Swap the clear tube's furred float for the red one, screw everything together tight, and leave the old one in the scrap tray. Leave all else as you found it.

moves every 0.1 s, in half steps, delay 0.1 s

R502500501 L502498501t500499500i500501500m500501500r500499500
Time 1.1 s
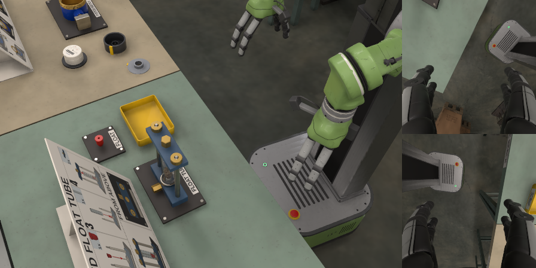C552 R544691485501600497415500448126t518426647i518574647m482574647r482426647e591651543 L565688386498600499557502582126t518574647i518426647m482426647r482574647e618648440

R494496498t500506500i500494500m500494500r500506500 Lt500494500i500506500m500506500r500494500
R483492493500504500500t500512500i500489500m500489500r500511500 Lt500488500i500512500m500512500r500488500
R464484482500508500500t500511500i500489500m500489500r500511500 Lt500489500i500512500m500511500r500488500
R441478469502510501500t500509499i500490499m500490499r500510499 Lt500491500i500511500m500511500r500489500
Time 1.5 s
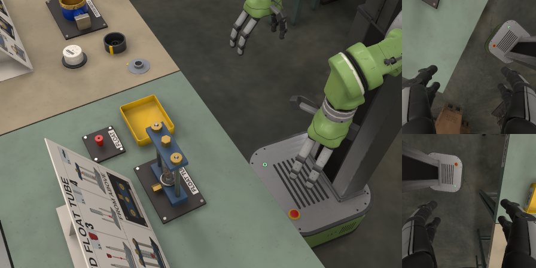C552 R541690484502600497414500449114t518435647i518565647m482565647r482435647e590651541 L566688386498600500557502582114t518565647i518435647m482435647r482565647e618648440

R421468460502512501500t500506500i500489500m500489500r500511500 Lt500494500i500511500m500511500r500489500
R409464456502514501500t500505500i500489500m500489500r500511500 Lt500495500i500511500m500511500r500489500
R406464454500516500500t500505500i500488500m500488500r500512500 Lt500495500i500511500m500511500r500489500
R404462452499516502500t500507500i500489500m500489500r500511500 Lt500493500i500511500m500511500r500489500
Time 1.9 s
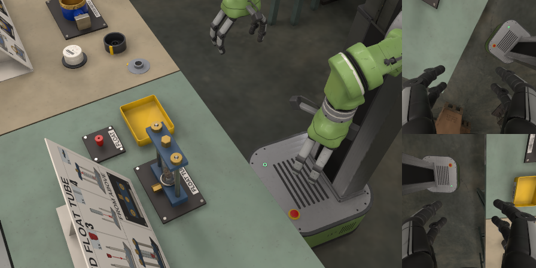C552 R527685477502600499410501456095t518443647i518554647m482554647r482446647e578647529 L566688386498600499557502582094t518557647i518447647m482447647r482553647e618648440

R406460454500518503500t500508500i500489500m500489500r500511500 Lt500492500i500511500m500511500r500489500
R406460454500516503500t500508500i500488500m500488500r500512500e420462437 Lt500491500i500512500m500511500r500488500
R406462454500516503500t500509500i500488500m500488500r500512500e424452442 Lt500491500i500512500m500512500r500488500
R406462454499516504500t500509500i500488500m500488500r500512500e421456442 Lt500491500i500512500m500512500r500488500
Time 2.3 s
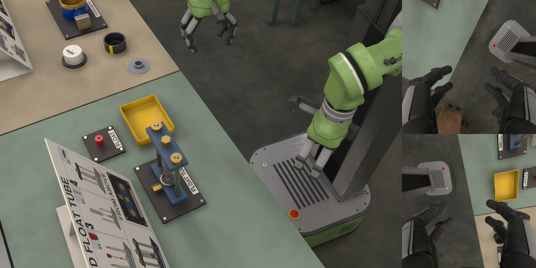C552 R508678467502600500406502467073t518452647i518540647m482540647r482460647e561640515 L565688386498600499557502582072t518548647i518460647m482460647r482540647e618648440

R409464456499516504500t500509500i500488500m500488500r500512500e426460446 Lt500492500i500512500m500512500r500488500
R415466458499514504500t500511500i500488500m500488500r500512500 Lt500489500i500513500m500513500r500487500
R432472468498512503500t500512500i500487500m500487500r500513500 Lt500488500i500513500m500513500r500487500
R456480479498508503500t500512500i500488500m500488500r500512500 Lt500488500i500511500m500512500r500489500
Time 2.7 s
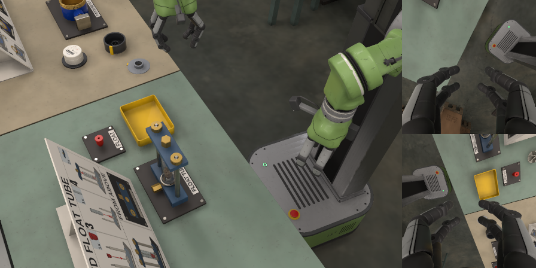C552 R489671458501600501403501477046t518464647i518526647m482526647r482474647e545630504 L565688386498600499557502582046t518536647i518475647m482474647r482525647e618648440

R480490491t500512500i500494500m500494500r500506500 Lt500487500i500506500m500506500r500494500
R494494498t500513500i500496500m500496500r500504500 Lt500487500i500504500m500504500r500496500
Rt500502500i500496499m500496499r500504499 Lt500497499i500505498m500506498r500495498
Rt500504498i500491497m500491497r500509497 Lt500495497i500510496m500510496r500490496
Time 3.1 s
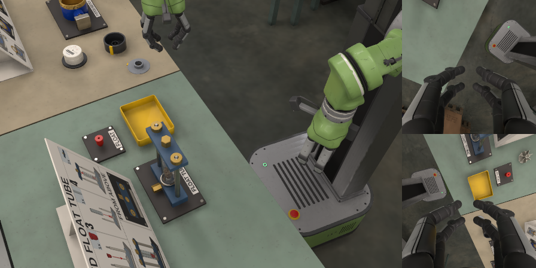C552 R482668454500600500402500481018t518481647i518515647m482515647r482485647e540627501 L565688386498600500557502582017t518518647i518485647m482485647r482515647e618648440

Rt500504500i500499500m500499500r500501500 Lt500498500i500501500m500501500r500499500
Rt500505499i500497499m500497499r500503499 Lt500494499i500503499m500503499r500497499
Rt500506498i500494497m500494497r500506497 Lt500493499i500506498m500506498r500494498
R502500504500502500500t500499501i500503501m500503501r500497501 Lt500499501i500496501m500496501r500504501
